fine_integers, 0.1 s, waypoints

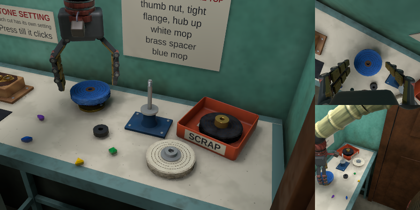R 705 234 67, 1 1 -100, 73 -68 0, 114. Camera 292 -268 424, 68 48 -55, 59 -81 3
70527,23374,6713,-28796,-12470,-138,11449

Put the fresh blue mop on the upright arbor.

70649,23205,5713,-28813,-12362,-121,11450
